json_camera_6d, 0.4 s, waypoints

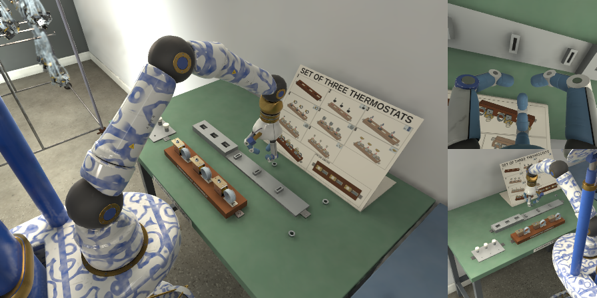R 135 17 998, -1 75 67, -36 -62 69, 30, tips 0 -23 133, 20 12 133, -20 12 132. Base. Camera 1559, -2 -76 -65
{"arm": {"position": [0.135, 0.017, 0.998], "rotation": [-0.934, 0.230, -0.274, -0.357, -0.625, 0.694], "gripper": 0.030, "thumb": [0.000, -0.023, 0.133], "index": [0.020, 0.012, 0.133], "middle": [-0.020, 0.012, 0.132]}, "base": [0.000, 0.000, 0.000]}

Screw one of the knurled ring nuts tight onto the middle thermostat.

{"arm": {"position": [0.170, 0.031, 1.001], "rotation": [-0.894, 0.304, -0.329, -0.447, -0.576, 0.684], "gripper": 0.030, "thumb": [0.000, -0.023, 0.133], "index": [0.019, 0.012, 0.133], "middle": [-0.020, 0.011, 0.133]}, "base": [0.000, 0.000, 0.000]}
